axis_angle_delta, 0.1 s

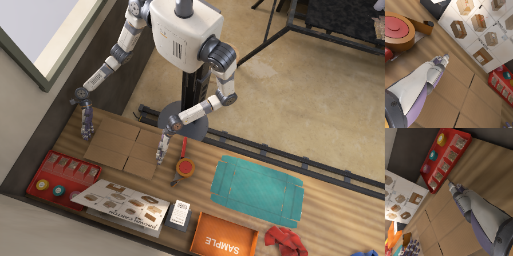R 582 -194 901, 2 97 -23, 77 -16 -62, 30, tips 56 104 74, 27 143 97, 5 153 101, -18 145 98, -39 121 88. L 469 111 879, 61 -64 -46, -43 -76 49, 30, tips 55 -104 74, 27 -143 97, 5 -153 102, -17 -142 101, -40 -123 85. Base. Camera 705 499 2241, -33 -19 -92, -62 79 6

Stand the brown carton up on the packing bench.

right position: 0.0 0.0 0.0; gripper: 3.0; thumb: 0.0 0.0 0.0; middle: 0.0 0.0 0.1; little: 0.0 0.1 -0.3
left position: 0.0 0.0 -0.5; gripper: 2.9; thumb: 0.1 0.0 0.0; index: 0.0 0.0 0.0; middle: 0.0 0.0 0.0; ring: -0.1 -0.3 -0.4; little: 0.0 0.0 0.1
base: 0.0 0.0 0.0
